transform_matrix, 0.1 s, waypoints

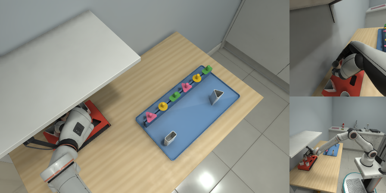R 898 -162 147, 76 0 -65, -1 -100 -1, 18, tips 21 38 177, 21 92 178, 10 62 97, -14 58 86, -31 57 78. Base. Camera 464 -120 839, 26 -37 -89, -84 -55 -2
matrix: 0.647 -0.014 0.763 0.898 -0.017 -1.000 -0.004 -0.162 0.763 -0.010 -0.647 0.147; gripper: 0.018; thumb: 0.021 0.038 0.177; index: 0.021 0.092 0.178; middle: 0.010 0.062 0.097; ring: -0.014 0.058 0.086; little: -0.031 0.057 0.078
base: 0.000 0.000 0.000

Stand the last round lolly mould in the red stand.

matrix: 0.639 -0.010 0.769 0.901 -0.010 -1.000 -0.005 -0.163 0.769 -0.005 -0.639 0.142; gripper: 0.003; thumb: 0.021 0.043 0.175; index: 0.022 0.089 0.177; middle: 0.009 0.062 0.098; little: -0.030 0.057 0.078
base: 0.000 0.001 0.000
